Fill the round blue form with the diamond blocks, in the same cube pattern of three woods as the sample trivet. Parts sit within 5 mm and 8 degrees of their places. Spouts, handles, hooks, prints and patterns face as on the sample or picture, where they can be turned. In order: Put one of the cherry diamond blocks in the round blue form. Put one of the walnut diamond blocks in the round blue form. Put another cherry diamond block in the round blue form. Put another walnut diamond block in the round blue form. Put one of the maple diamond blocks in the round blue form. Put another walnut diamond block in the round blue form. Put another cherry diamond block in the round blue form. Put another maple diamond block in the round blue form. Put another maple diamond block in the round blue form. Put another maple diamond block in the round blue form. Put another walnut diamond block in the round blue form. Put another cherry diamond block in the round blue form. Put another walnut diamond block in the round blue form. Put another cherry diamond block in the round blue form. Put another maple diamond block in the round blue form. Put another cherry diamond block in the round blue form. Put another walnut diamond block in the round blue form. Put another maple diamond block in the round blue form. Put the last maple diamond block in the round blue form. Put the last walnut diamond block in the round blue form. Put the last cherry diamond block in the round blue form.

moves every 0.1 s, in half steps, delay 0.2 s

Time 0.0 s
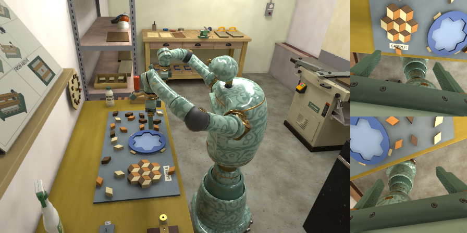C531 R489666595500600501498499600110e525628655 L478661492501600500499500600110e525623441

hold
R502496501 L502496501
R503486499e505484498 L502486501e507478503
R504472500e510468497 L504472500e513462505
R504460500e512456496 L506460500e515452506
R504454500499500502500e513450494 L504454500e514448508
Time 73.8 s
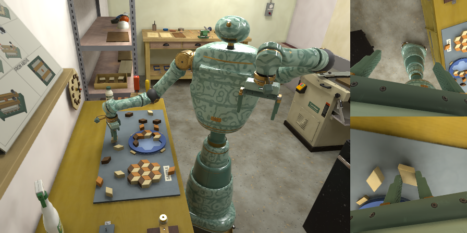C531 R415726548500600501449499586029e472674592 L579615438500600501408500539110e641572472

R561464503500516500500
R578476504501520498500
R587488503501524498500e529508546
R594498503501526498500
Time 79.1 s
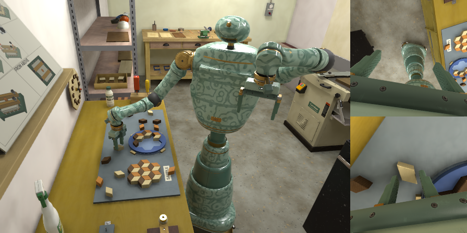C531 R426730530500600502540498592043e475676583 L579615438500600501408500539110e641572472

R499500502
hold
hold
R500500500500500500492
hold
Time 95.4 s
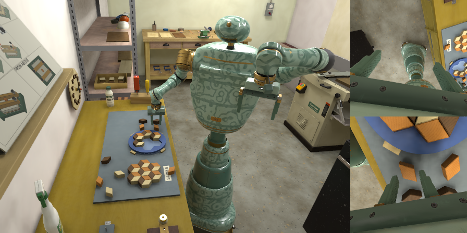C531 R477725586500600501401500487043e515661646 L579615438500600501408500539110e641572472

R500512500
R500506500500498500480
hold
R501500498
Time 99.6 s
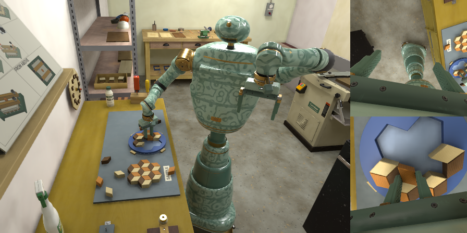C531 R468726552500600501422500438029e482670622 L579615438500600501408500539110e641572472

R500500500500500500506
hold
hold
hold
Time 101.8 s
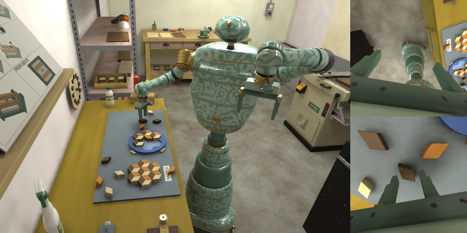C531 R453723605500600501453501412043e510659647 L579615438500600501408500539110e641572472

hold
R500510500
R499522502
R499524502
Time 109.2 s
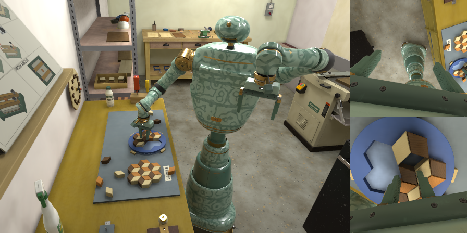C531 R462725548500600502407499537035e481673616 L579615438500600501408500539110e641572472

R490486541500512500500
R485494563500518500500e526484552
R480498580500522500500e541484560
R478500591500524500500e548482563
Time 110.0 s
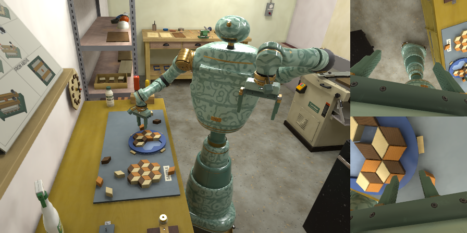C531 R455720573500600501419499558043e489665634 L579615438500600501408500539110e642572472

R491514544502512501500
R495508522499506502500
R497502507
hold
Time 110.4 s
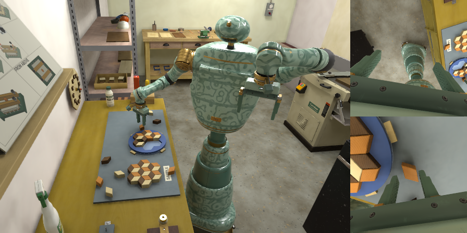C531 R453724586500600502426499567043e498664640 L579615438500600501408500539110e642572472

hold
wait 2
R501500498
hold
hold
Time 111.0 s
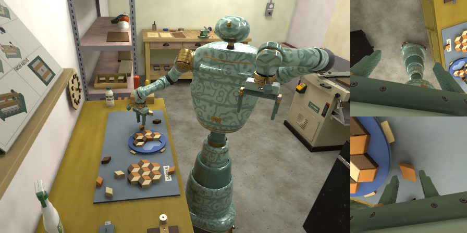C531 R452724586499600501426499568043e499664640 L579615438500600501408500539110e641572472

hold
R502510501
R502522501
R502526501
R502522501
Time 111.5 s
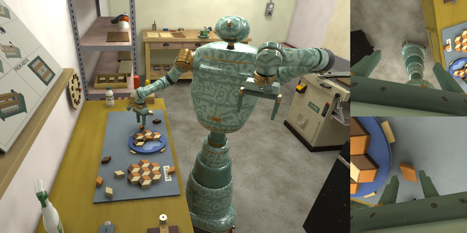C531 R452725586499600501426499567043e499664640 L579615438500600501408500539110e641572472

R499512502
R500504500500500500480
R498502499
hold
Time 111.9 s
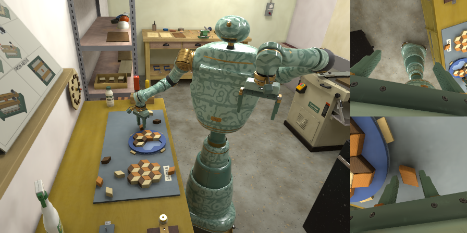C531 R453729586500600501426499567043e501666638 L579615438500600501408500539110e641572472

hold
R498500499500500500492
hold
hold
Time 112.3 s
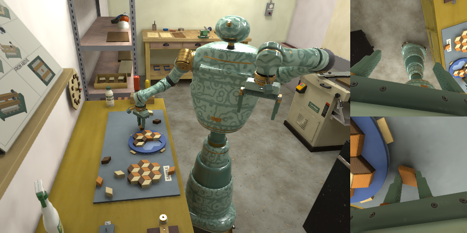C531 R453729586500600501426499567029e501666638 L579615438500600501408500539110e641572472

R502472501
R503446497500498500500
R511442489501488498500e477476514
R518450477501474498500e474482507
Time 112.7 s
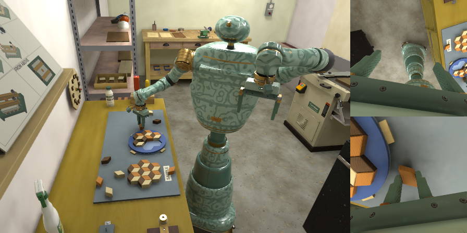C531 R452725585499600501426499567029e500665639 L579615438500600501408500539110e642572472

R528464462500460500500
R536476448500450500500
R541486441500442500500
R545496438500438500500e463506474
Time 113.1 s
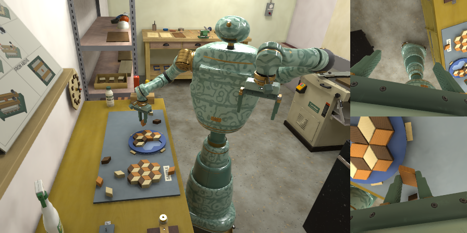C531 R457716579499600501413499549029e495661641 L579615438500600501408500539110e641572472

R545500438500438500500e466512467
R545498438500438500500e462512461
R545498438499438497500e459512457
R545500438499440497500e461514452
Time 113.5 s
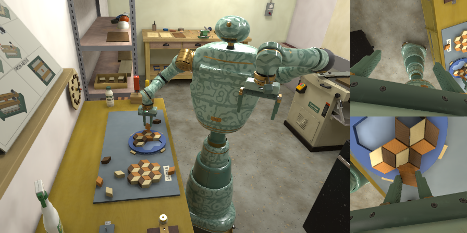C531 R467715566498600502400498505029e486662636 L579615438500600501408500539110e641572472

R545500438498440499500e465516447
R543502442500442500500e473520444
R535506452501452498500e484522450
R526508463499464497500
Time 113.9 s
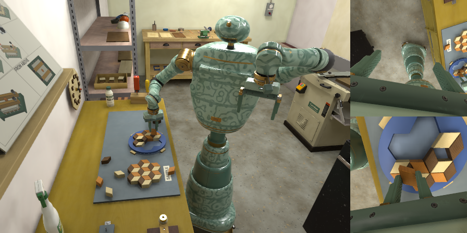C531 R476715552499600501409499460029e477665625 L579615438500600501408500539110e641572472

R518512477498478499500
R509514489498488499500
R504510495
hold
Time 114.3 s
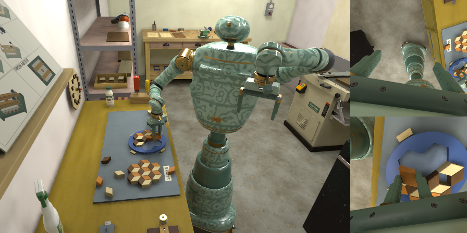C531 R481718545499600501421500439029e475669616 L579615438500600501408500539110e641572472

hold
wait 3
R501498503
hold
R499500502
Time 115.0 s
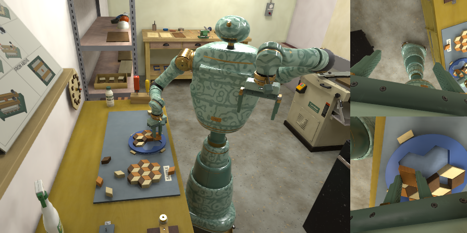C531 R481719545500600501421500438029e476670616 L579615438500600501408500539110e641572472

hold
hold
R500508500
R502520501
R502528501
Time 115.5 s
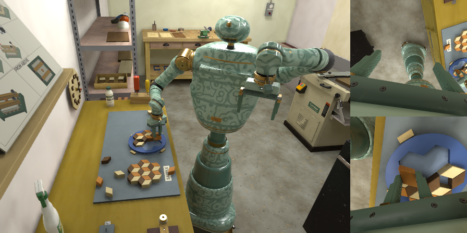C531 R481719545500600501421500438029e476669616 L579615438500600501408500539110e641572472

R502528501
R503522503
R506516507
R506510507
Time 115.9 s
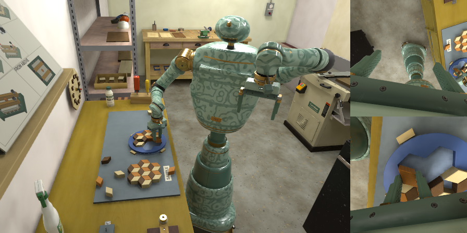C531 R482725545500600501421500438029e479671617 L579615438500600501408500539110e641572472

R503504503e510506502
hold
R502500501500500500510
R502500501500500500506
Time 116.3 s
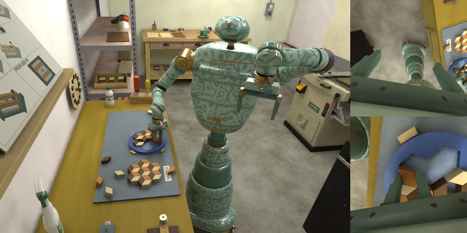C531 R482727546499600500421500438029e481672618 L579616438500600501408500539110e641572472

hold
hold
hold
hold
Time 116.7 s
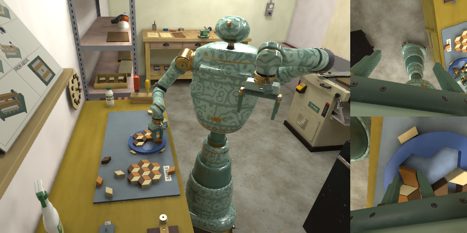C531 R482727546499600500421500438035e482672618 L579615438500600501408500539110e641572472

R499484502
R498468504500498500508
R495468524500494500500
R490478546500490500500
R486488572500484500500e508454570
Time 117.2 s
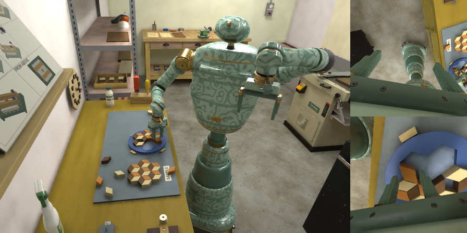C531 R482722547499600500422500437043e480671618 L579615438500600501408500539110e641572472

R479496593500480500500e526444586
R474500602500478500500e538438593
R469500602500476500500e547436586
R475500604502476501500e563442578
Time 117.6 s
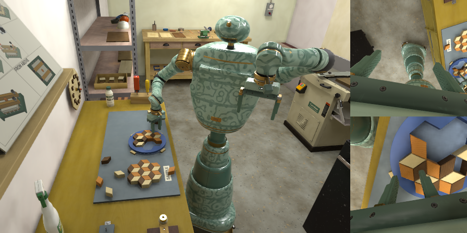C531 R478720564500600500431500428043e481661632 L579615438500600501408500539110e641572472

R482502609502476501500e596462567
R483502610502476501500e622486551
R480500608502476501500e625500531
R479500606502476501500e618508513
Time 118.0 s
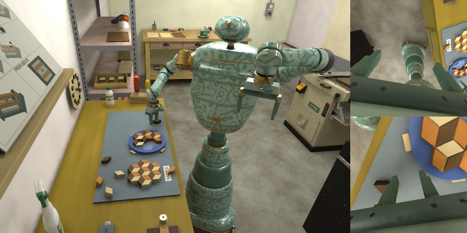C531 R473720586500600501445501417043e496649650 L579616438500600501408500539110e642572472

R479502606502476501500e605516497
R479504606500476500500e590522487
R479504604500478500500e572528477
R481510600502478501500e557540467
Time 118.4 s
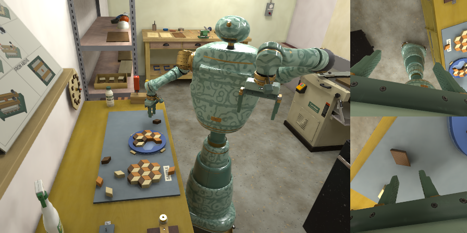C531 R468720610500600501461501408043e521650653 L579615438500600501408500539110e641572472

R482516592502478501500e539548462
R487518570500482500500e521546463
R492516546500488500500e510536470
R497512523e503522482
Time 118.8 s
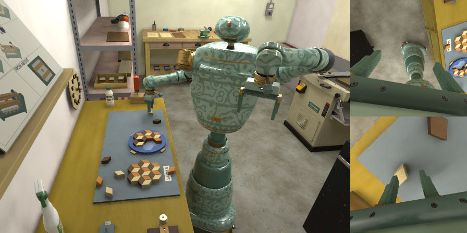C531 R464721631500600501476501403043e533657648 L579616438500600501408500539110e642572472

hold
hold
hold
hold
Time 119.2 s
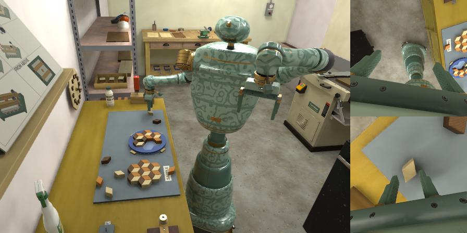C531 R463723636500600501479501402043e534662644 L579615438500600501408500539110e641572472

hold
R501500498
R501502498
hold
hold
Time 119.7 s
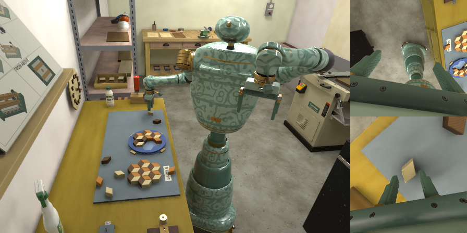C531 R463723635500600501479501402043e534662644 L579615438500600501408500539110e641572472

hold
R498510499
R497520501
R498522499
R500520500
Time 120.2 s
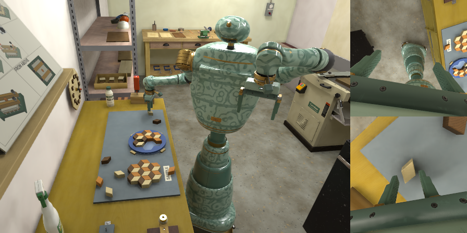C531 R463724635500600502479502402043e534663643 L579615438500600501408500539110e641572472

R500512500
R500506500502500501480
hold
R502500501
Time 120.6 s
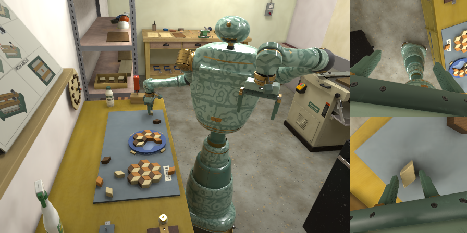C531 R463729635500600501479501402043e534664642 L579615438500600501408500539110e641572472

hold
hold
R500498500500500500492
hold
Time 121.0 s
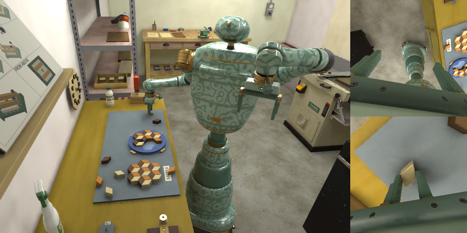C531 R463729635500600502479502402029e534665642 L579615438500600501408500539110e641572472

R500500500
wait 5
R501498503
hold
hold
hold
R501472498
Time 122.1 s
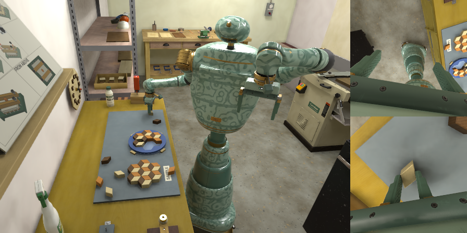C531 R463729635500600502479502402029e534664642 L579615438500600501408500539110e641572472

R500444494500504500500e499476519
R501440477498514499500e495478517
R504452454498526499500e490486513
R506468422499540497500e483498506
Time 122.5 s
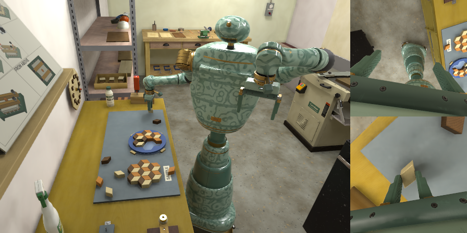C531 R463721634500600502477502403029e534662644 L579615438500600501408500539110e641572472

R506480399499552497500e473510498
R507490388498560499500e464522488
R509498383498566499500e456530480
R510500379499566497500e446534474
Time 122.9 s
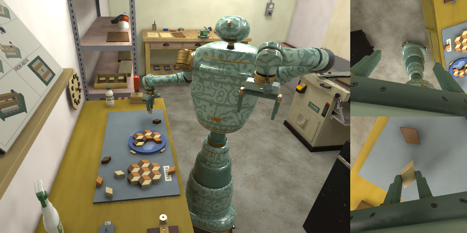C531 R464715616500600502447502415029e531661645 L579615438500600501408500539110e642572472

R508500378499566497500e437538468
R508498380500568500500e432540460
R508498380500568500500e427538451
R508498380498566499500e423536441
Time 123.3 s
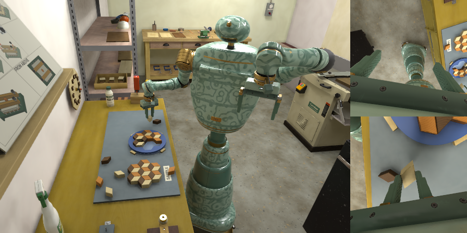C531 R466715590500600501413501451029e520668639 L579616438500600501408500539110e641572472

R508500380499566497500e422534432
R509500383501566498500e411520432
R509500387500564500500e411508432
R506504405500554500500e438510434
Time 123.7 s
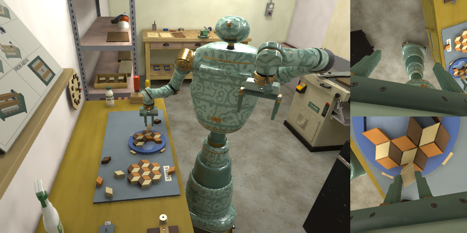C531 R468715564500600502400500498029e503676627 L579615438500600501408500539110e641572472

R505508429498542499500e470516440
R505512455498526499500
R503514477498514499500
R501510492
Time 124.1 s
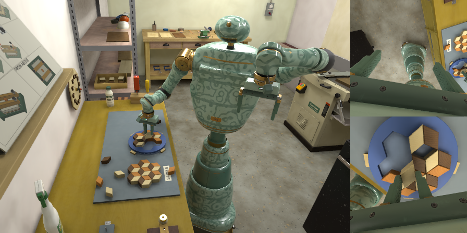C531 R469717545500600502406499533029e489679612 L579616438500600501408500539110e641572472

hold
hold
hold
R500510500
R499520502
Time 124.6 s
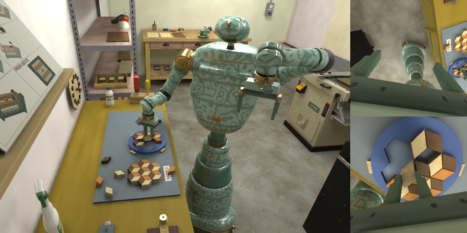C531 R469719544500600501407499537029e490680610 L579615438500600501408500539110e641572472

R499526502
R499526502
R500518506
R498508510
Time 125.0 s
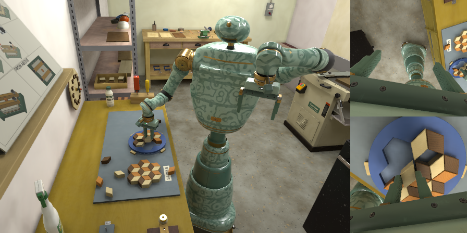C531 R469722544500600501407500537029e492682609 L579615438500600501408500539110e641572472

R499502508
R498502504
R500502500
hold
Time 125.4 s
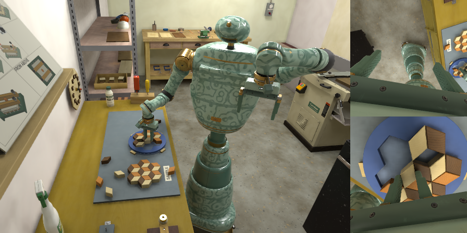C531 R469725545500600501407500537029e494682611 L579615438500600501408500539110e641572472

R503500499
R501500498500500500510
R500500500500500500506
hold
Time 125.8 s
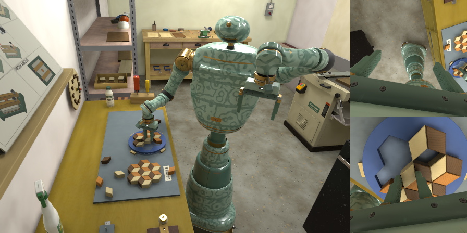C531 R469726545500600501407499537029e494682610 L579615438500600501408500539110e641572472

hold
hold
hold
R500482500e499500497
R498468499500500500508
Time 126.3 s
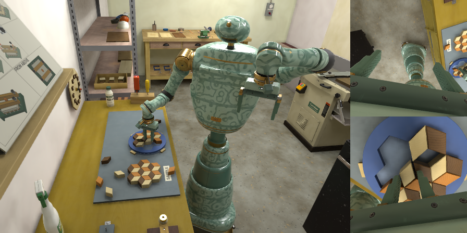C531 R469726545500600502407499537035e494682610 L579615438500600501408500539110e641572472

R481472492500498500500
R458486487500496500500
R432494477500492500500
R415498470500490500500e457494452
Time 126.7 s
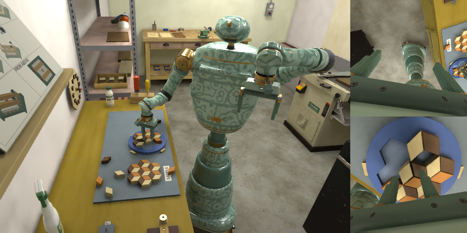C531 R466721544500600501407499536043e491681609 L579615438500600501408500539110e641572472

R405498468500488500500e458492444
R403498467499488502500
R401496466499488502500
R401498466499488502500
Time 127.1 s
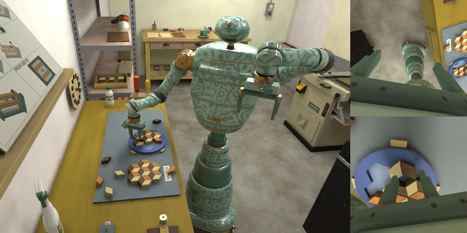C531 R447721537500600502404500528043e482679600 L579615438500600501408500539110e641572472

R401498466499488502500
R401498466499488502500
R406498466498490504500
R413498469498490504500
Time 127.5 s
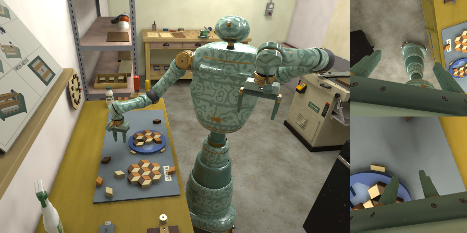C531 R426720530501600502402500520043e471674587 L579615438500600501408500539110e642572472

R432498477498492504500
R452498485499494502500
R477498493499496502500
hold
